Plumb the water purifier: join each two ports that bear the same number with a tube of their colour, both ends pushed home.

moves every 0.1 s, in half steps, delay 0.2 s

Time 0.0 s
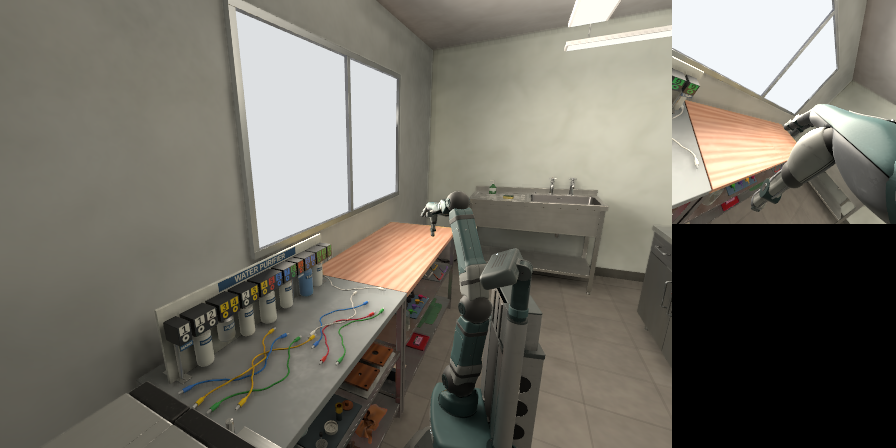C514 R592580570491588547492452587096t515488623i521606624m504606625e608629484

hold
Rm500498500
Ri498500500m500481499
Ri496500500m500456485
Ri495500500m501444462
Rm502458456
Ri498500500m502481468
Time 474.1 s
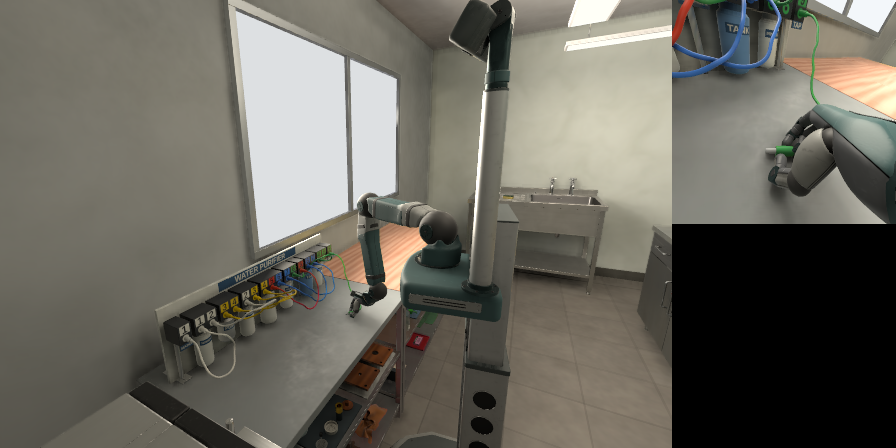C514 R508687578451587500500500600006t517531606i518560608m506543572e530556560

R500504500t503517492i503486492m500500497
Rt503522487i504481488
Rt503520488m500500497
Rm500500497
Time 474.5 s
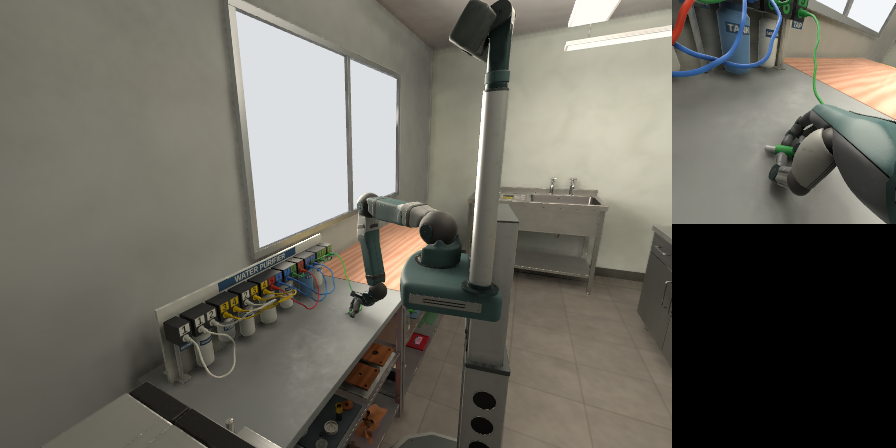C514 R508687578451587500500500600002t518534606i520559607m506543571e530556560

Ri503482489m500500497
Rm500500497
R501500502t502519488m500500497
R503488508498504501500
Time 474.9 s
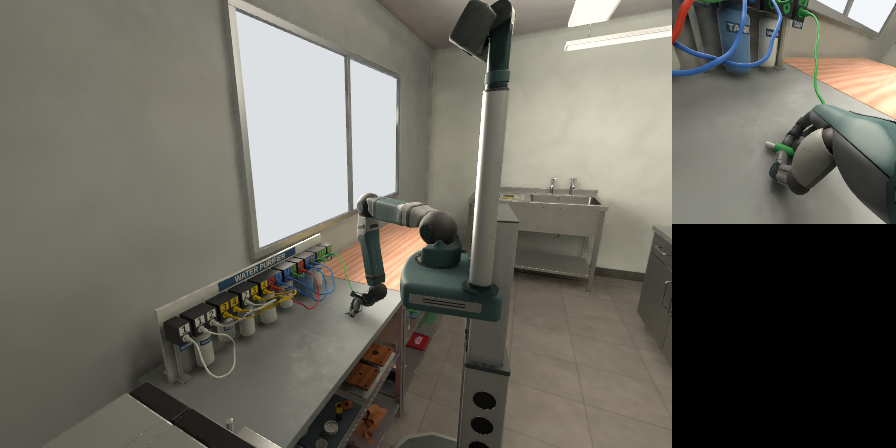C514 R508687578451587500500500600001t519536606i518559607m506543567e530556560

R508476517496506501500
R514460532494512502500i504481488m500501498
R519448544492516503500
R522436558490522503500
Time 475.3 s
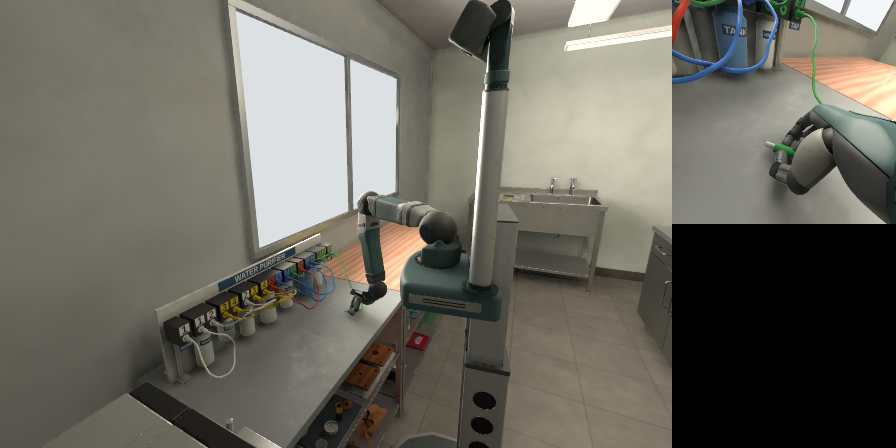C514 R509684580451587500503502600000t519536606i518559607m507543564e532551561

R525430569488524504500
R524424577486526505500
R523422578486524505500
R520422578486524505500
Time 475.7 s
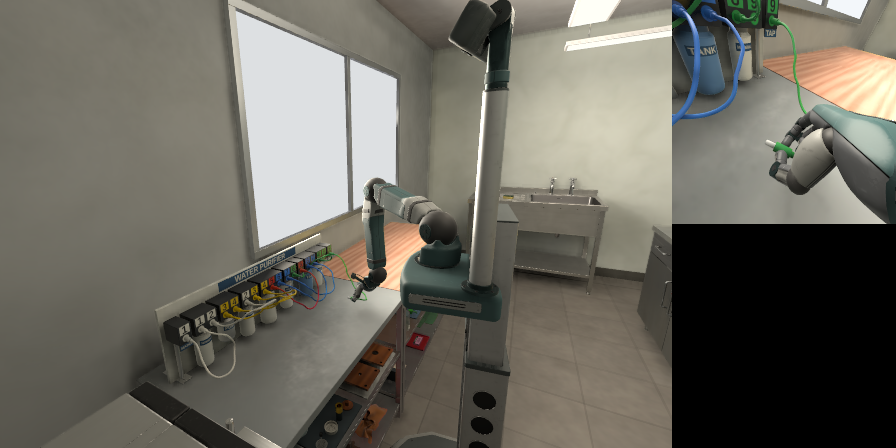C514 R514671593448585501518509598001t519536606i519558608m507544563e541535561

R517422578486522505500
R512422577486522505500
R506422579486520505500
R499424577485520507500
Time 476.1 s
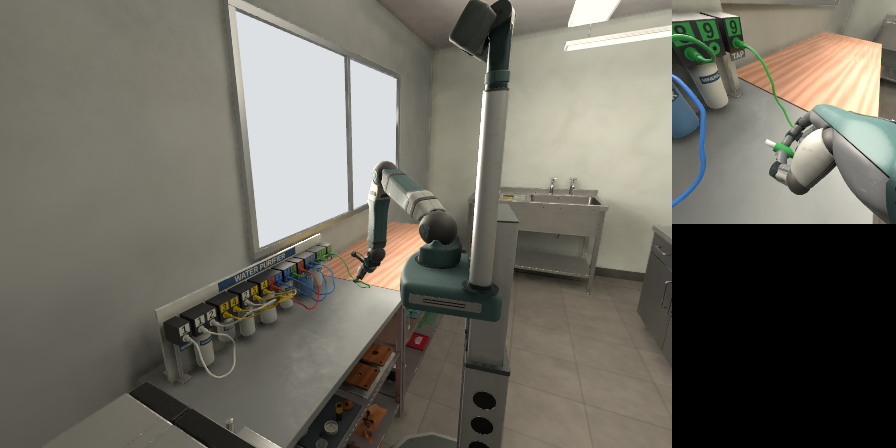C514 R517655608445583502533520592001t519536606i518558608m507544563e548521558

R490424579484520505500
R474428578484518505500
R459438577482518506500
R438460571482516506500
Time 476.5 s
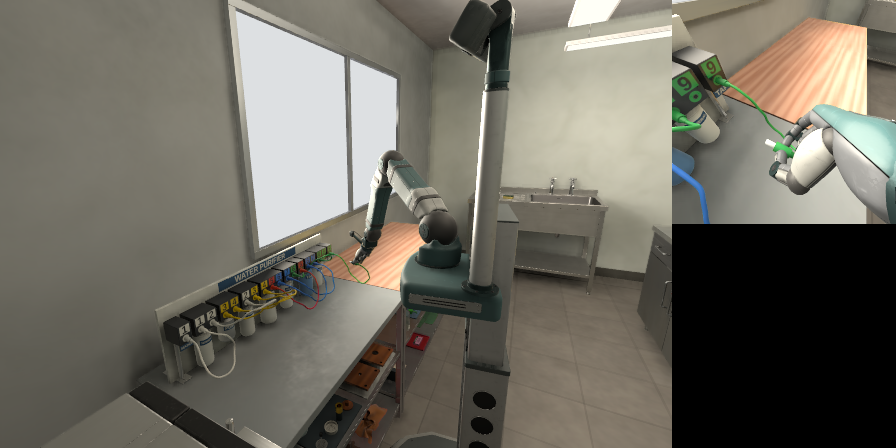C514 R515639624442581501545531584001t519536606i518558608m507544563e552514554

R421486561481514505500
R413518547481512505500
R414540536482512503500
R427552526487510503500
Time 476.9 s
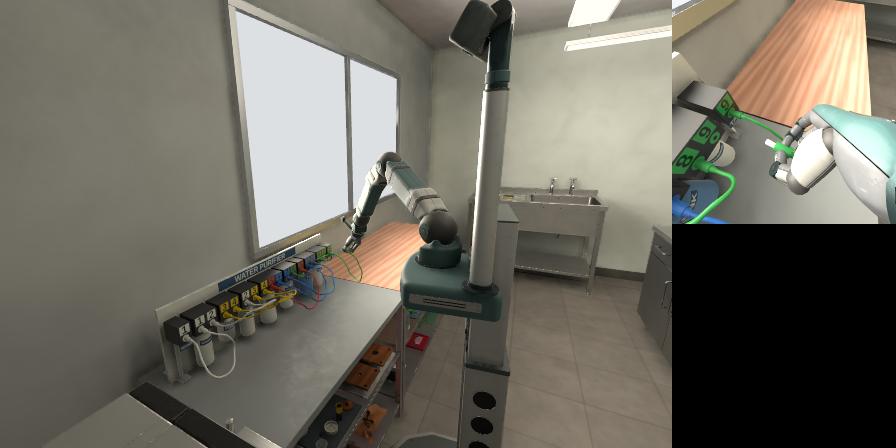C514 R504632636438579498551542575001t519536606i518558608m507544563e548518556

R440550521491506502500
R458538515496504501500
R473524511
R488510507500500500500
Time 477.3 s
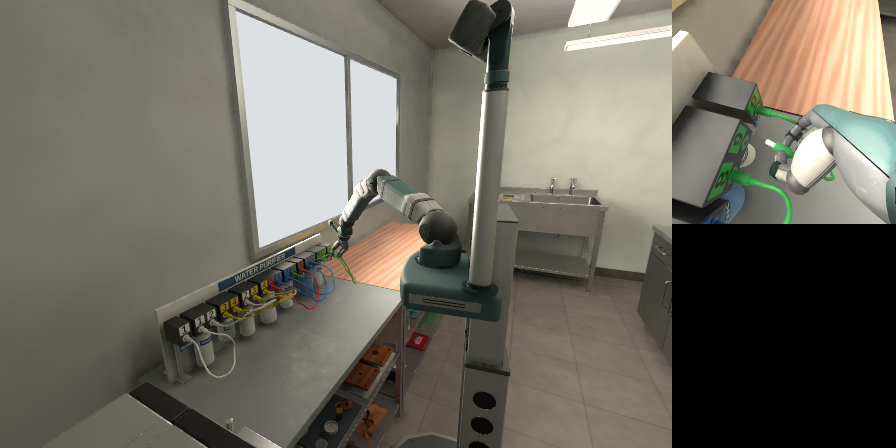C514 R487642643437577493555551566000t519536606i518558608m507544563e539538561

R497504502t501520487i504480486m500501500
hold
hold
hold
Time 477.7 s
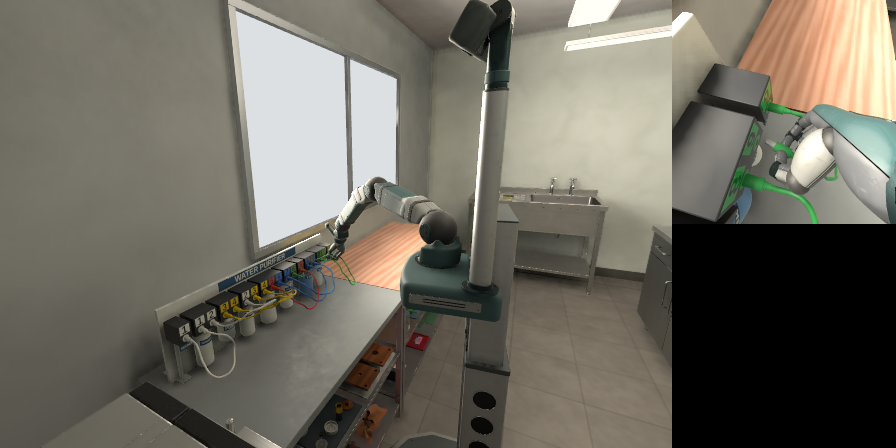C514 R485645644437577492555552565001t519536606i519558608m507545563e538540562

hold
hold
hold
hold
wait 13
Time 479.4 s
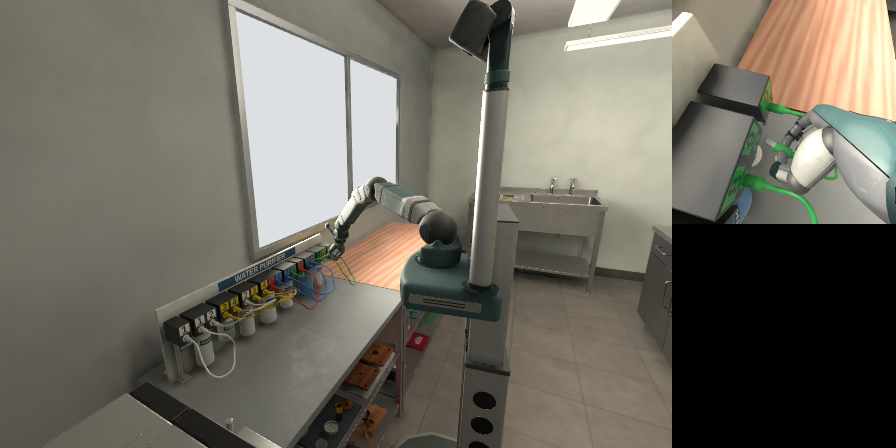C514 R485645644436577493555552565001t519536606i519558608m506545563e538540562

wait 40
R500500500499498498500
R497498500499492496500
R494498499498488494500
R491496502498484494500
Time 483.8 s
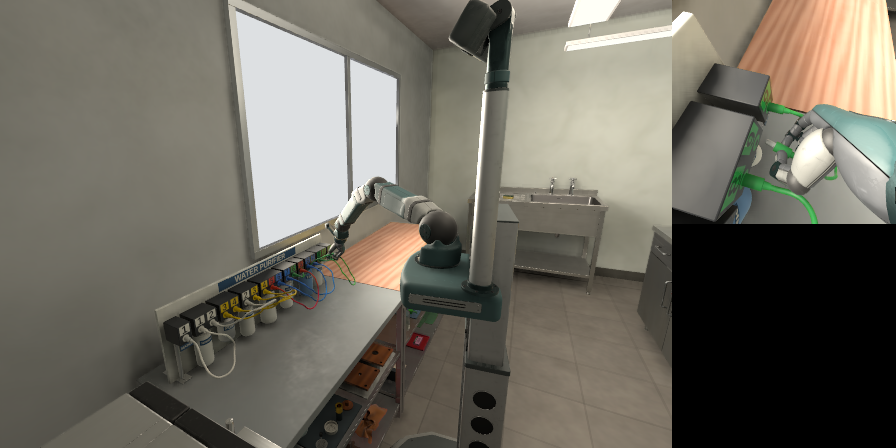C514 R485645644437577492555552566001t518536606i519558608m506545563e538541562

R490498503498486494500
R489498506
R489500506
R489500506
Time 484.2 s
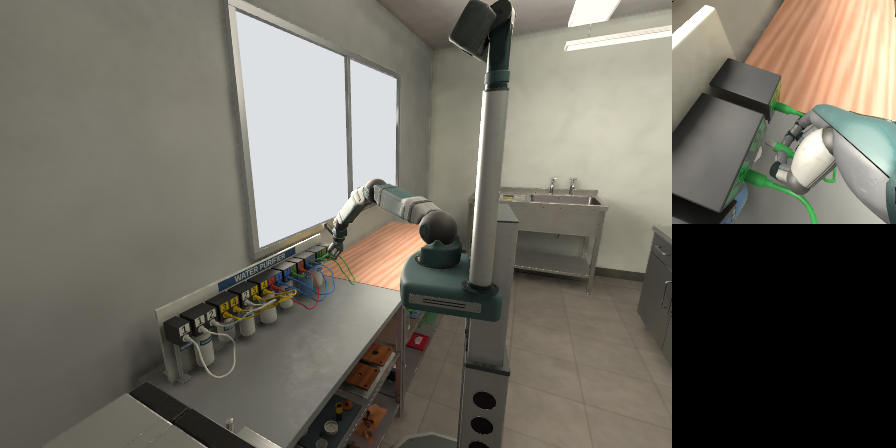C514 R483644644442580485551550570001t518536606i519558608m506545563e537544562

R489500506
hold
hold
hold
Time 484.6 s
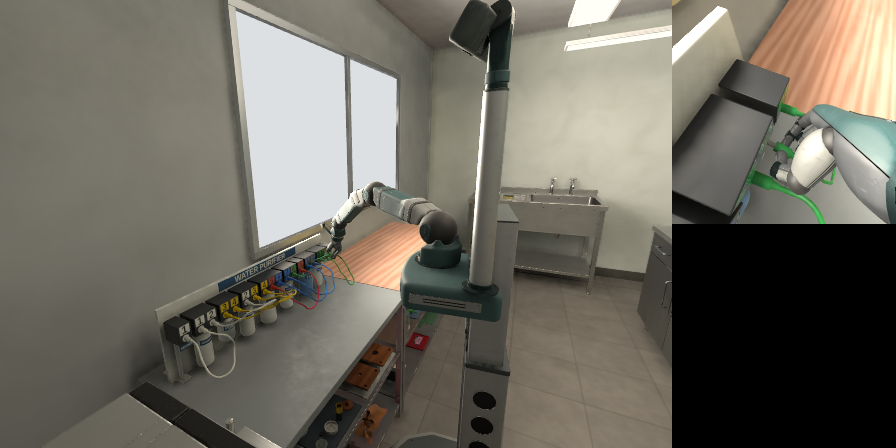C514 R482644645442580485550550570001t518536606i519559608m506545563e537546563

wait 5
R497500502
R495498504
R495496504502502503500
R495496506508504507500
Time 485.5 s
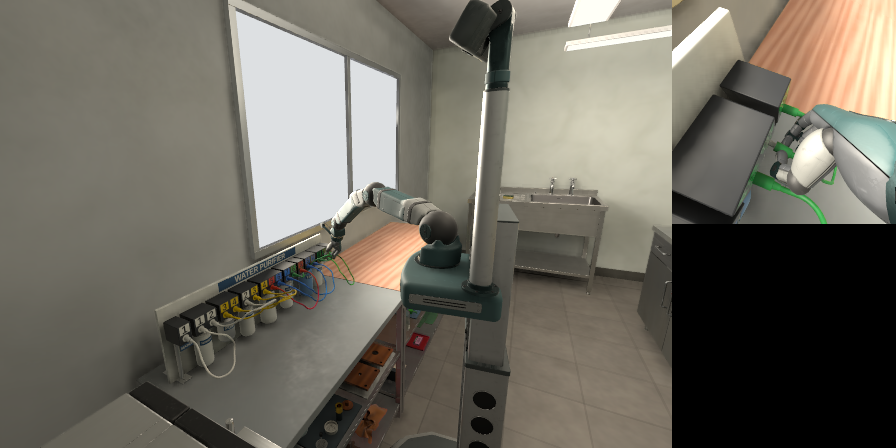C514 R481644645441580485550550570001t518536606i519559608m506545563e537546563

R495494506509506508500
R495494506510508510500
R491494507
R489496509
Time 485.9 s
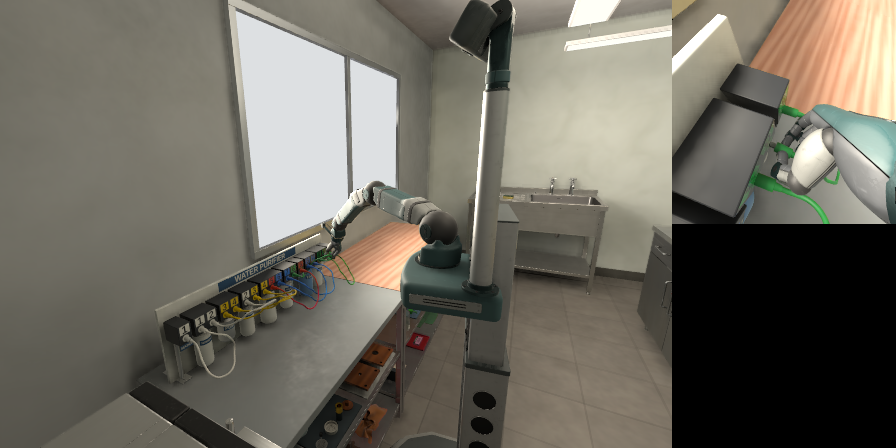C514 R481644646438578490551549570001t517536606i519559608m506545563e537543562

R486494508
R483494511
R480496513
R477496513
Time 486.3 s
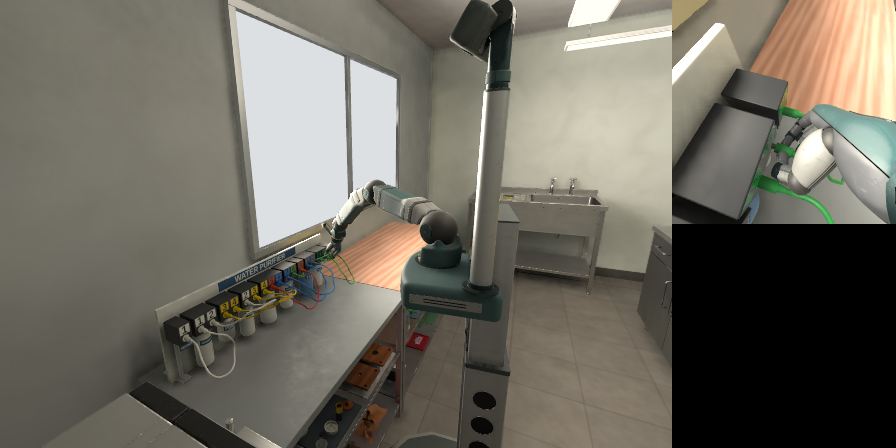C514 R480643646436577493551549570001t516537606i518559608m506545563e537544562

hold
R498504501500500500500
hold
hold
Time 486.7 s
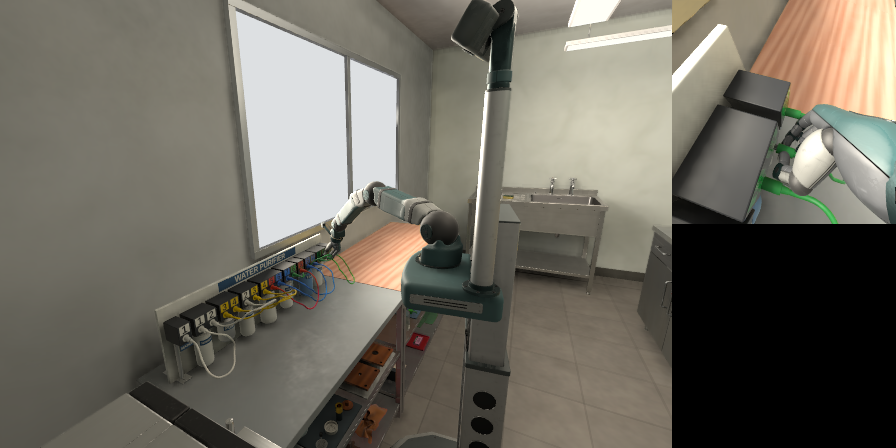C514 R480643647436576493551550570001t515537605i518559608m506545563e536544562

hold
hold
R497502502
Rt502512494i502487493
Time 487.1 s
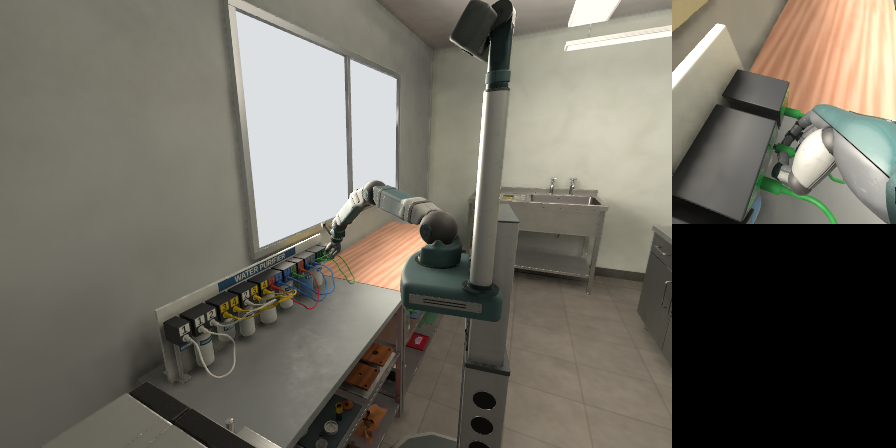C514 R480644647436577493552550570001t516536606i519559608m506545563e536544562

R500502500t500501500i500498500
R503502498t500498500i500502500
Rt500496500i500504500
R503504498499498498500t499495501i500505499
R509502495500494497500i500504500
R515502493502490496500t500499500i500504501
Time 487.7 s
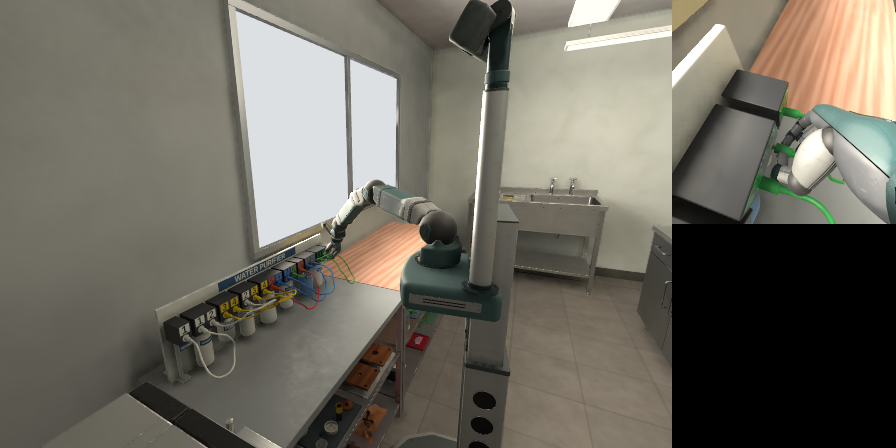C514 R480644646436577493551549570004t516533606i518560608m506545563e537543562

R518500494504488495500t500500499i499505501
R516498495502488493500
R518498494501488494500i499504500
R518498494502492496500i499504500m500499503
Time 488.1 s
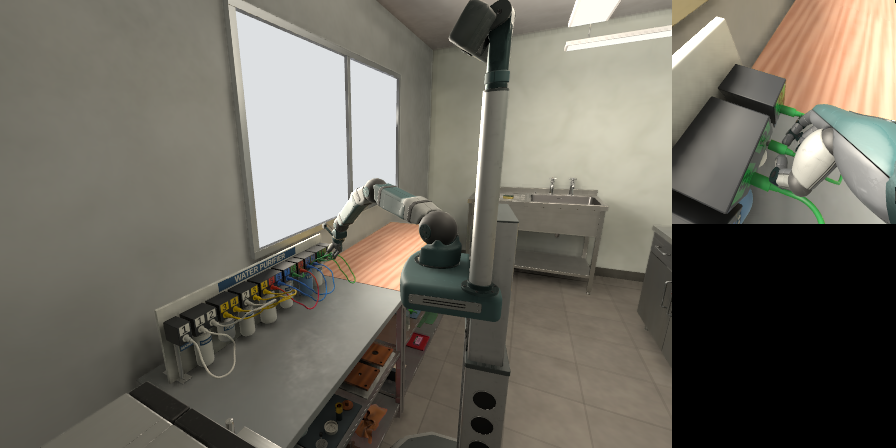C514 R483644645439579490548547574008t516531606i518563608m506545563e538541562

R513498497502496499500t501499501m500499506
hold
Rt502498501i499503500m500500506
R506498501t501499500m500500505
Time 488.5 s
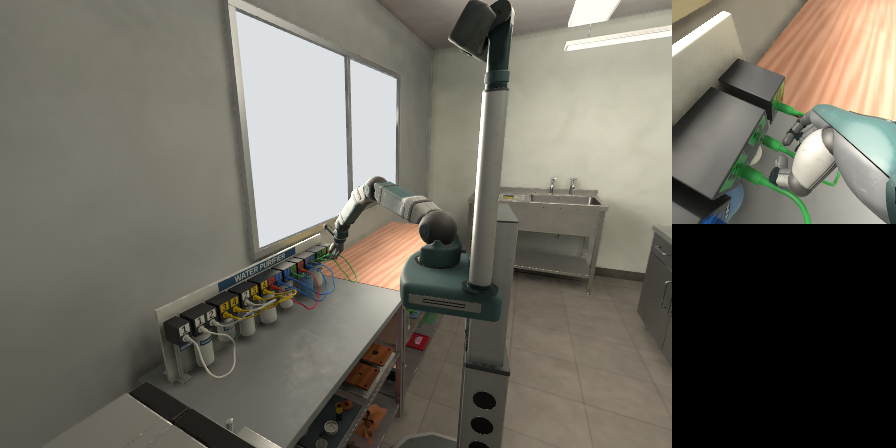C514 R484644644442581487545545578008t516531606i518565608m506544567e538540562

Rm500499505
hold
Ri499502500
hold
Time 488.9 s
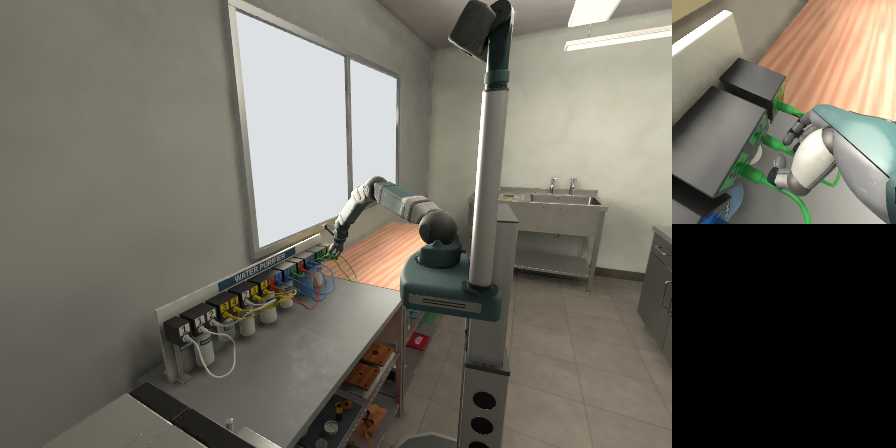C514 R484644644442581487545545578009t517530606i518565608m506544573e538540562

Rt500505500i500496500
R510498503
R511498501t500504500i500495500
Ri500495500
Ri500495500
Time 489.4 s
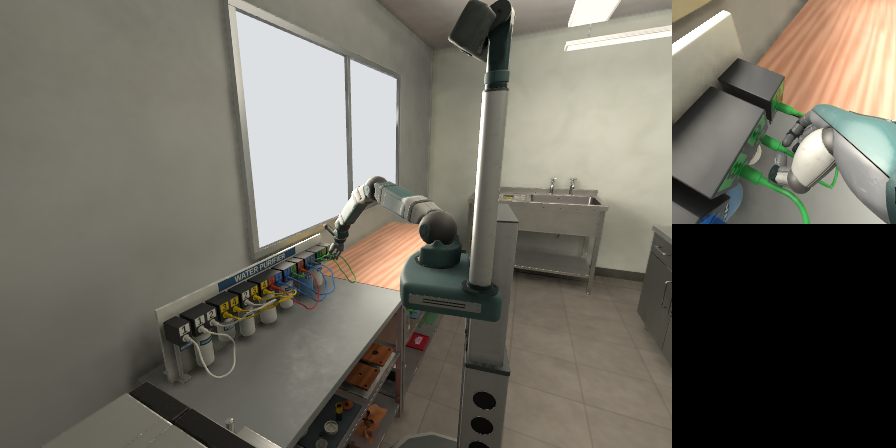C514 R485644644442581487545545577003t517534606i518561608m507543574e538540562

R501500502500500500500t500501500i500495500
Rt500502500i500495500
Rt500503500i500495500
R498500501t500503500i500499500
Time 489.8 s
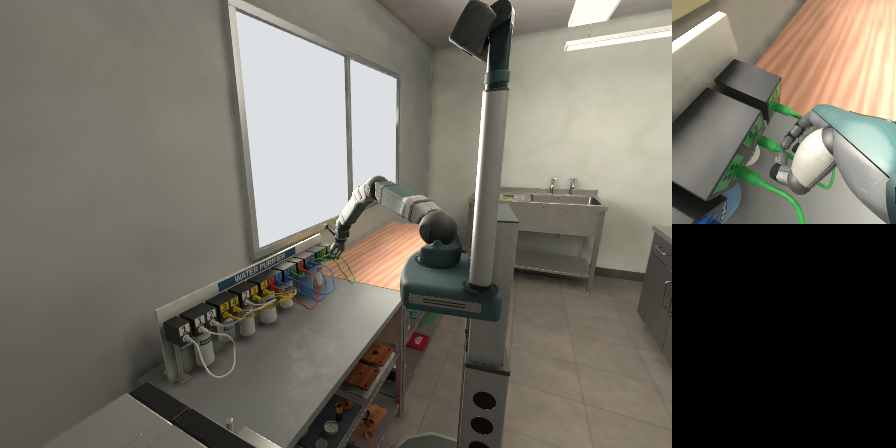C514 R486644644442581487545545577000t517535606i519555608m507543574e539539562

R492498506t501504497i501495497
R486498508t502513492i503487491m500500497
R483500511t504520487i505481486
R479498512500500500500t504521487i505480486m500500497
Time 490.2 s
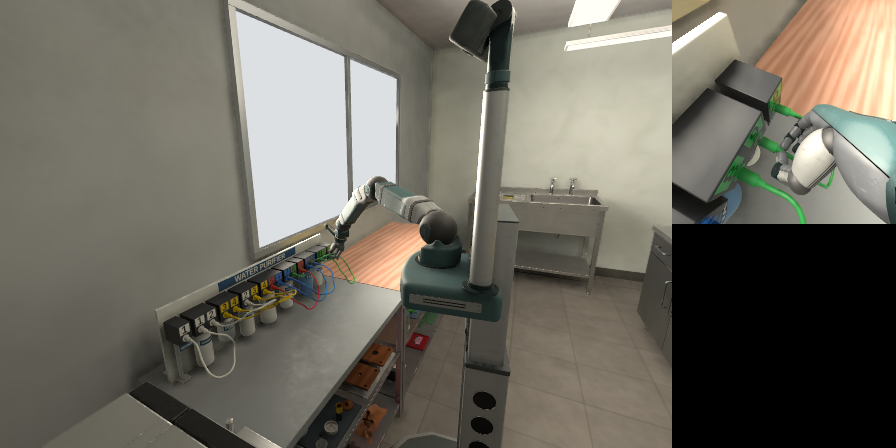C514 R485644644442581487545545577000t516537606i519554608m507543573e538541562

R474498512t504520487m500500497
R470496513m500500497
R470496513501498502500m500500497
R467496513m500500497
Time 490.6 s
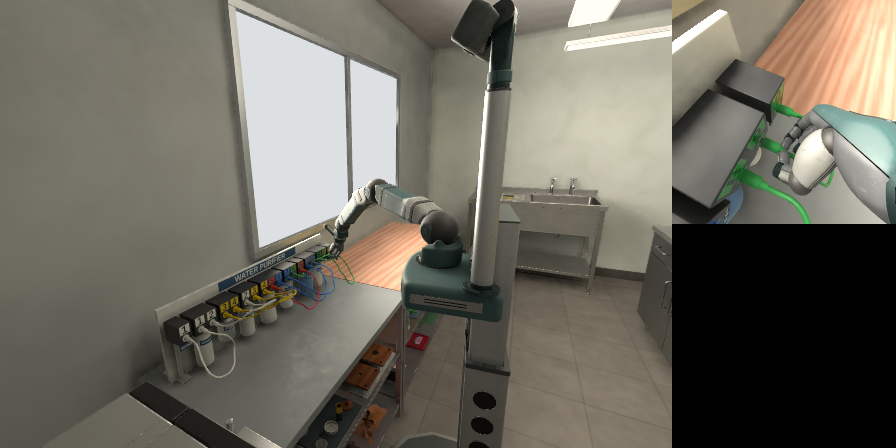C514 R485645645442580487546546576000t515538605i519554607m507543569e538543562

R463496508
R465494507t505519488m500500497
R471496508
R482500506
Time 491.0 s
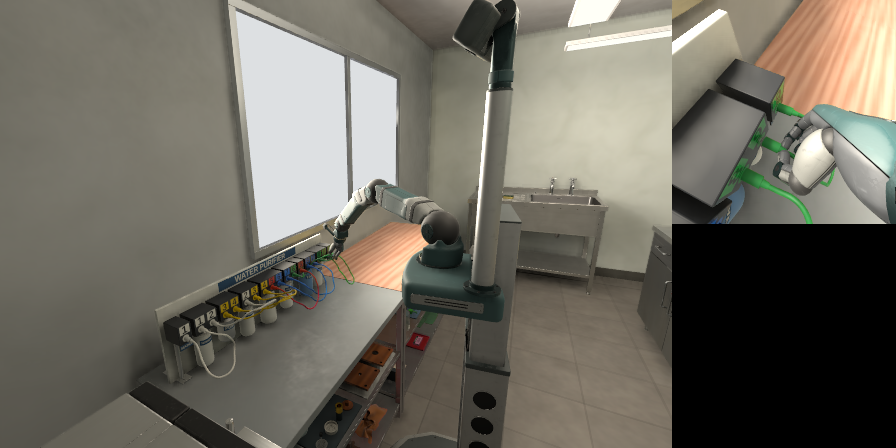C514 R483644645441580487546546576000t516538605i519555607m507543566e537543562

R491498507502496499500m500501498
R496498505
R504498502502498499500
R507498500
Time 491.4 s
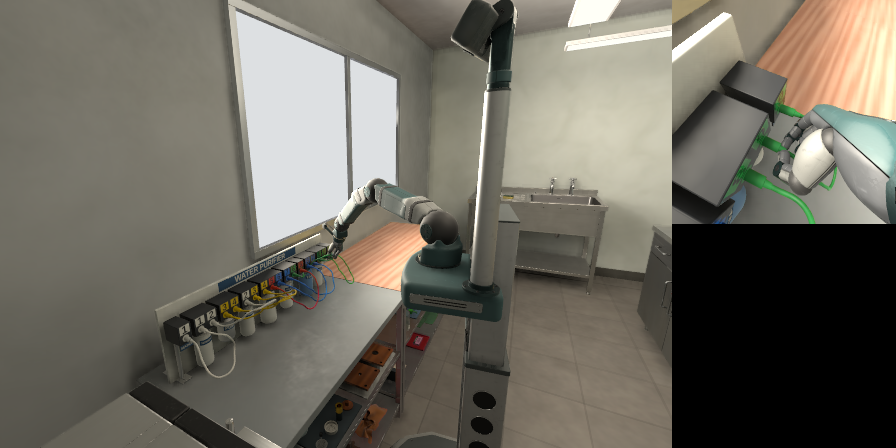C514 R483644645442580487546546576000t516538605i519554607m507544564e538542562

R507500500
Rt505520487m500501500
R504500499i505480485
hold
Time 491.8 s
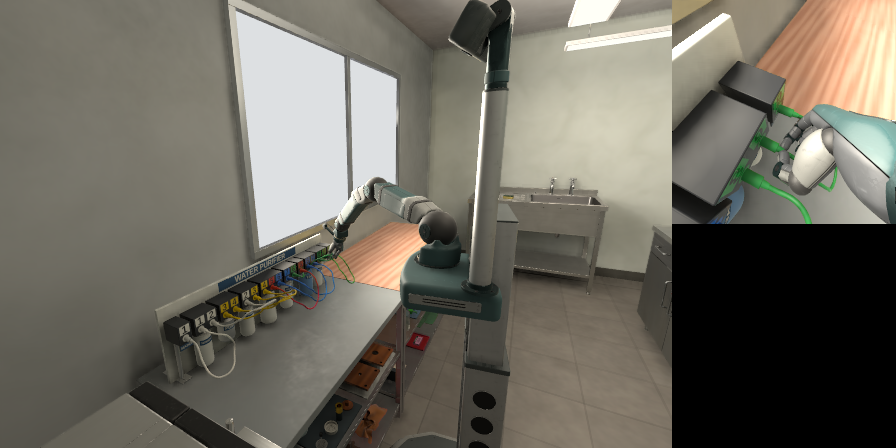C514 R484644645442581487545545577000t516538606i519553608m507545563e538541562

R504500499t505519488i505481486
R504498499t503511493i502491492m500499503
Rt502497500i499507498m500497506
Rt501490499i498516499m499499509
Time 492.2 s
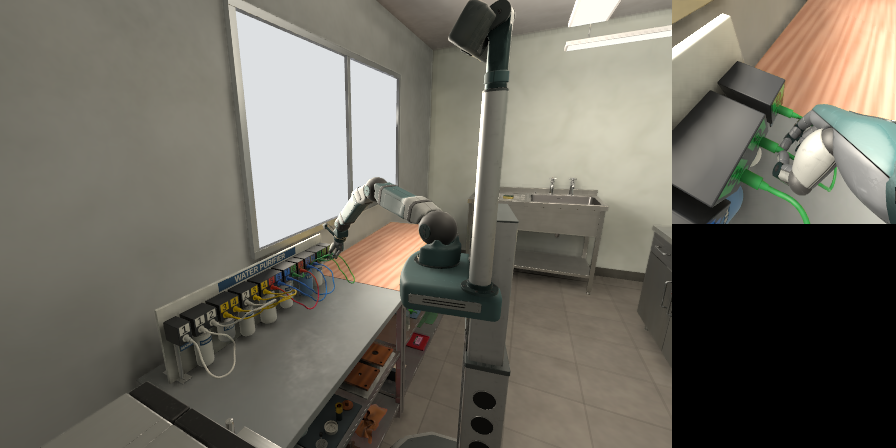C514 R485644645442581487545545577000t516537606i519553608m507545563e538541562

R502496499t500485501i498518500
R503496500t500487502i497517501m500501506
R508492504t500494501i497514500m500500503
R515480506501502502500i497511500
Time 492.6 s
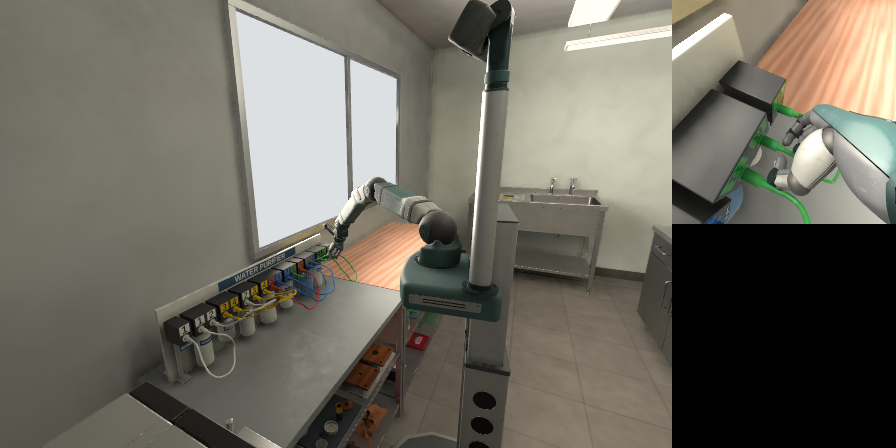C514 R484644644443581486545545577015t517525606i518566607m506544573e538541562

R521466504501504502500i497510500
R534450502501506502500i497509500
R547434492
R546428472500504500500i500498501
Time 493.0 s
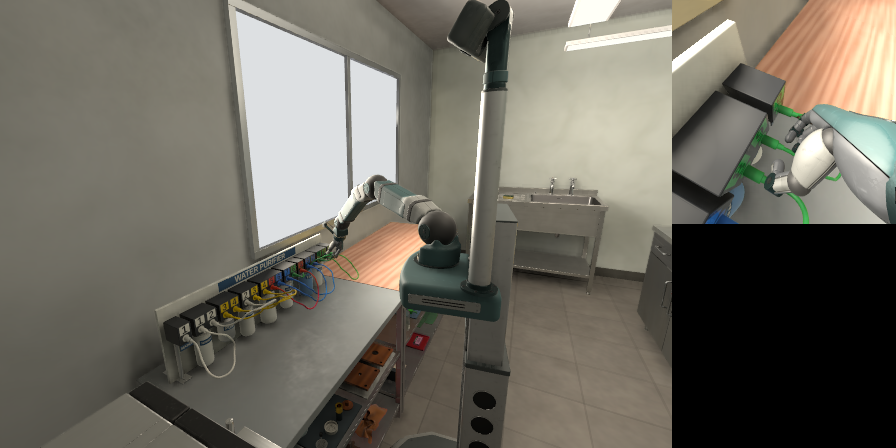C514 R487639644442581488546545577021t517523607i516576607m506543574e540535561

R542424453i501493501
R547426436500502500500
R552438427499502498500i501495500
R548454428
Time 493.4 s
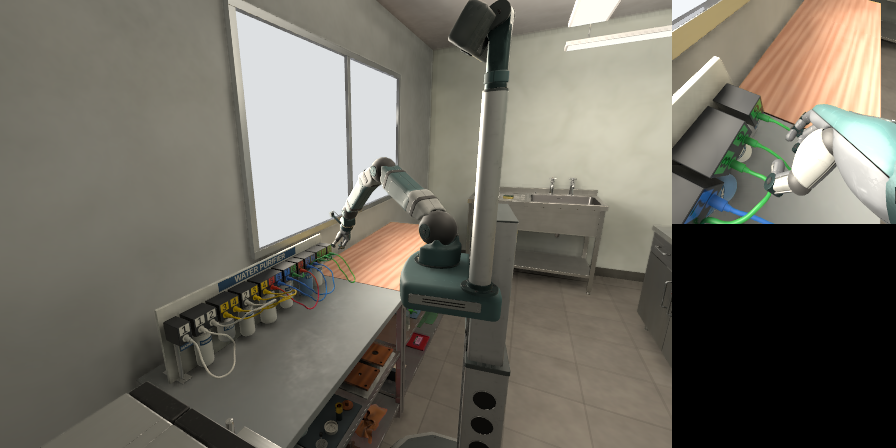C514 R496624636442581490548544576020t517523606i517572608m506543574e546516554

R537468436499502498500
R525478450
R519486465
R509494483
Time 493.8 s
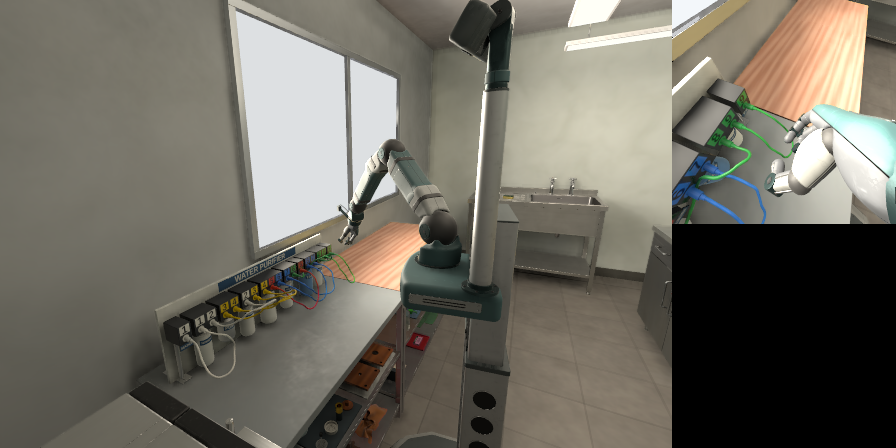C514 R504616623441580490549544575018t517523606i517570608m506543574e551503545

hold
hold
hold
R500500500500500500500
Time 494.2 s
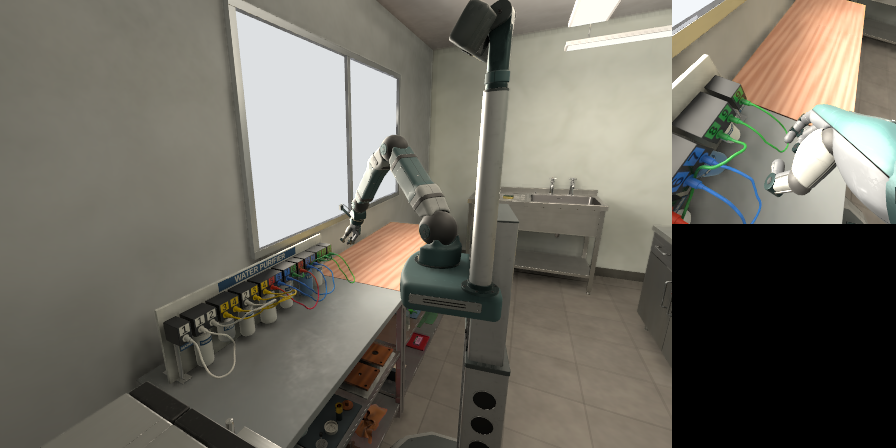C514 R505616621442581490549544575018t517523606i517570608m506543574e552502543

hold
hold
hold
hold
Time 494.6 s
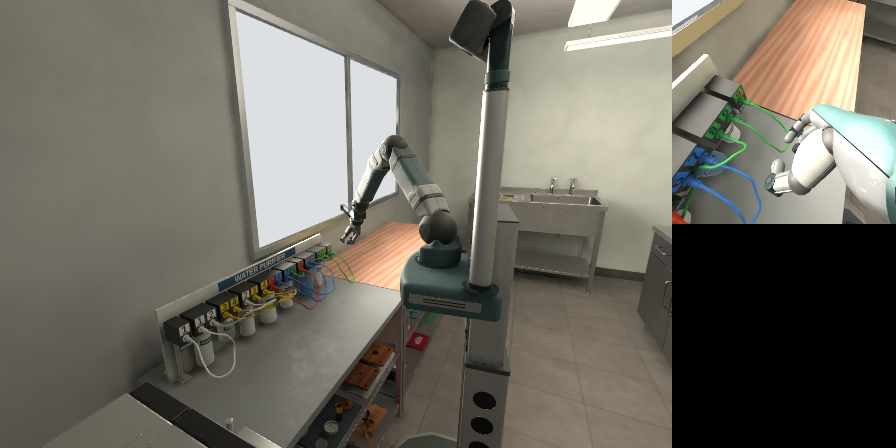C514 R505616621442581490549544575018t517523606i517570608m506543574e551502543

hold
hold
hold
hold
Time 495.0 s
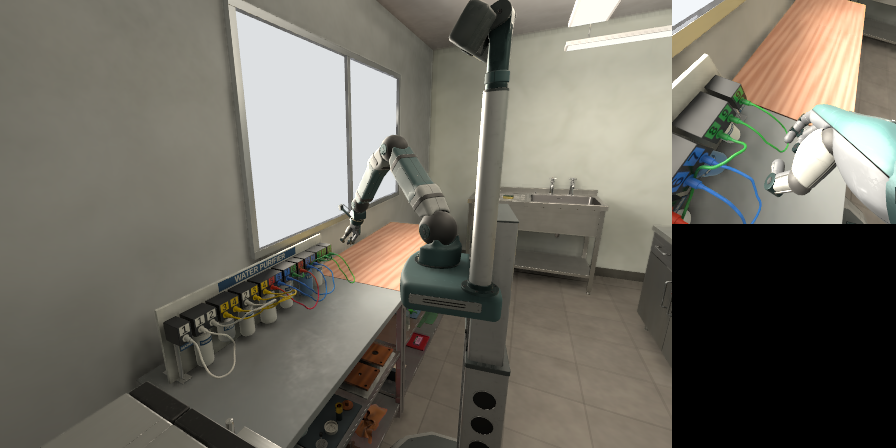C514 R505616621442581490549545575018t517523606i517570608m506543574e551502543

done
